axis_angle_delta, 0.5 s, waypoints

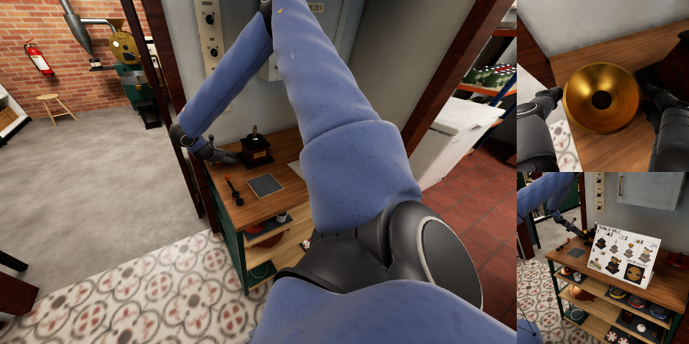R 778 -467 36, 48 -55 -68, -75 -66 1, 136, tips 0 -80 177, 15 78 178, -15 79 178. Base. Head -46 40. Camera 116 -68 576, 53 -55 -65, -72 -70 0

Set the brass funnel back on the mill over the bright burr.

position: 0.0 0.0 0.0; rotation: 0.80 -0.43 0.41 0.1; gripper: 11.3; thumb: 0.0 1.2 0.0; index: 0.0 -1.2 0.0; middle: 0.0 -1.3 0.0
base: 0.0 0.0 0.0
